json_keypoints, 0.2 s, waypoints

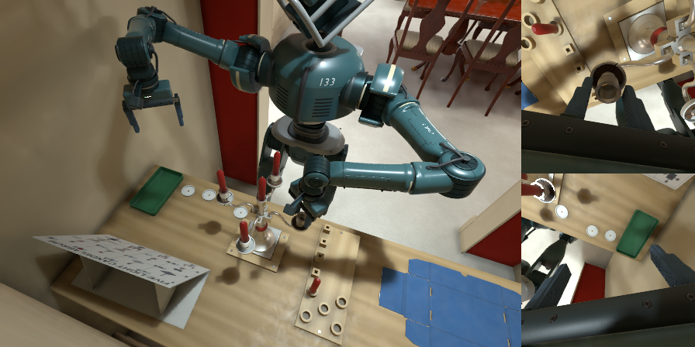R 401 -329 447, 0 0 -100, 63 -77 0, 110. L 393 118 250, 0 -4 -100, -54 -84 3, 42. Base. Camera 840 176 961, -59 -26 -77, -41 91 1
{"right": {"points": [401.5, -328.6, 567.0, 360.1, -278.5, 446.9, 442.4, -379.2, 447.0]}, "left": {"points": [393.0, 122.6, 370.3, 376.3, 92.2, 251.3, 409.9, 144.0, 249.4]}, "base": [0.0, 0.0, 0.000]}

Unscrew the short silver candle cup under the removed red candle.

{"right": {"points": [401.4, -328.7, 567.0, 360.0, -278.6, 447.0, 442.3, -379.3, 447.1]}, "left": {"points": [392.2, 121.2, 357.3, 375.8, 90.9, 238.2, 409.4, 142.7, 236.5]}, "base": [-0.2, 0.1, 0.000]}
